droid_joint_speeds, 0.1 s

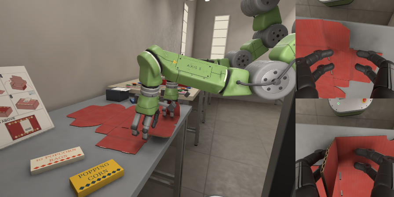R joints -17 -27 66 52 36 -111 -33, 430 -93 2, 0 0 -100, 8 100 0, 42, tips 18 -29 131, 18 29 130, -18 29 131, -18 -29 131. L joints 4 -13 40 77 51 -120 -57, 486 180 37, 12 -17 -98, 10 98 -16, 49, tips 18 32 133, 18 -33 133, -18 -32 133, -18 33 133. Torso joints 738. Base. Camera 344 706 300, 24 -94 -25, -97 -25 2

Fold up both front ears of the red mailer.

[0.01, 0.02, -0.11, -0.02, -0.06, 0.14, -0.08, 0.67, 0.000, 0.000, 0.000, 0.000, 0.000, 0.000, 0.000, 0.000, 0.000, 0.000, 0.000, 0.000, 0.04, 0.07, -0.16, -0.10, -0.04, 0.25, -0.19, 0.56, 0.000, 0.000, 0.000, 0.000, 0.000, 0.000, 0.000, 0.000, 0.000, 0.000, 0.000, 0.000, 0.000, 0.000, 0.000, 0.00]
